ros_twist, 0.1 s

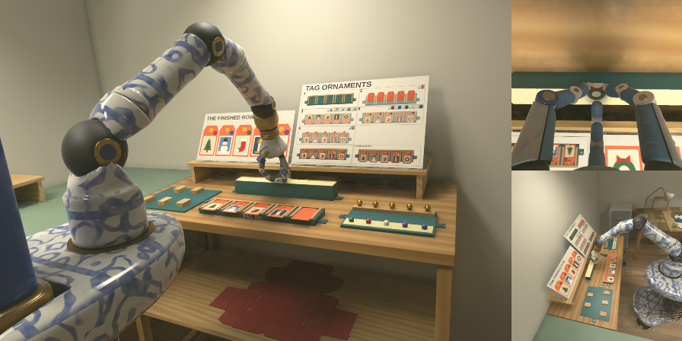R 687 -75 923, 29 -1 -96, 49 86 14, 25, tips 0 -23 146, 19 13 146, -14 9 144. Base. Camera -402 -580 1248, 85 46 -24, 46 -89 -9

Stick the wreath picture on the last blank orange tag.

twist: {linear: {x: -0.142, y: -0.088, z: 0.000}, angular: {x: 0.00, y: 0.00, z: 0.00}}
gripper: {position: 0.022}
thumb: {thumb_x: 0.000, thumb_y: 0.000, thumb_z: 0.000}
index: {index_x: 0.000, index_y: 0.000, index_z: 0.000}
middle: {middle_x: 0.000, middle_y: 0.000, middle_z: 0.000}
cmd_vel: {linear: {x: 0.000, y: 0.000}, angular: {z: 0.00}}
